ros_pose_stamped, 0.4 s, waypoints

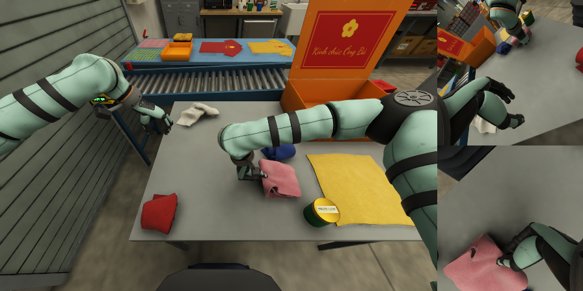R 440 -135 33, -1 -84 -54, 0 54 -84, 2, tips 14 21 105, 17 35 103, 4 35 103. L 557 200 131, -4 13 -99, -26 96 14, 34, tips 13 -16 104, 18 -62 105, 4 -62 105. Base. Head 0 36. Camera 213 1 474, 64 0 -77, 0 -100 0
right_pose: {position: {x: 0.4396, y: -0.1353, z: 0.0327}, orientation: {x: -0.002, y: -0.877, z: 0.481, w: 0.002}}
right_gripper: {position: 0.0018}
right_thumb: {thumb_x: 0.0141, thumb_y: 0.0207, thumb_z: 0.1051}
right_index: {index_x: 0.0173, index_y: 0.0355, index_z: 0.1031}
right_middle: {middle_x: 0.0037, middle_y: 0.0348, middle_z: 0.1034}
left_pose: {position: {x: 0.5566, y: 0.1998, z: 0.1308}, orientation: {x: 0.131, y: -0.989, z: -0.069, w: 0.010}}
left_gripper: {position: 0.0336}
left_thumb: {thumb_x: 0.0127, thumb_y: -0.0161, thumb_z: 0.1042}
left_index: {index_x: 0.0179, index_y: -0.0622, index_z: 0.1052}
left_middle: {middle_x: 0.0038, middle_y: -0.0624, middle_z: 0.1050}
base: {forward: 0.0000, left: 0.0000, turn_left: 0.000}
head: {pan: 0.001, tilt: 0.621}

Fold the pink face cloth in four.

right_pose: {position: {x: 0.4398, y: -0.1314, z: 0.0298}, orientation: {x: -0.002, y: -0.876, z: 0.482, w: 0.002}}
right_gripper: {position: 0.0000}
right_thumb: {thumb_x: 0.0182, thumb_y: 0.0644, thumb_z: 0.0822}
right_index: {index_x: 0.0133, index_y: 0.0139, index_z: 0.0870}
right_middle: {middle_x: 0.0052, middle_y: 0.0248, middle_z: 0.0964}
left_pose: {position: {x: 0.5566, y: 0.1991, z: 0.1310}, orientation: {x: 0.131, y: -0.989, z: -0.069, w: 0.010}}
left_gripper: {position: 0.0339}
left_thumb: {thumb_x: 0.0128, thumb_y: -0.0157, thumb_z: 0.1046}
left_index: {index_x: 0.0179, index_y: -0.0623, index_z: 0.1053}
left_middle: {middle_x: 0.0038, middle_y: -0.0625, middle_z: 0.1051}
base: {forward: 0.0002, left: -0.0007, turn_left: 0.000}
